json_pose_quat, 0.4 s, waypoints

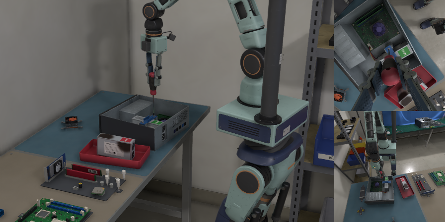R 483 30 256, 1 0 -100, -99 17 0, 29. Base. Camera -775 1574 945, 56 -73 -38, -79 -61 0
{"arm": {"position": [0.483, 0.030, 0.256], "rotation": [0.003, -0.646, 0.764, 0.000], "gripper": 0.029}, "base": [0.000, 0.000, 0.000]}

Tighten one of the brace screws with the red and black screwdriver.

{"arm": {"position": [0.484, 0.031, 0.252], "rotation": [-0.001, -0.259, 0.966, -0.001], "gripper": 0.019}}
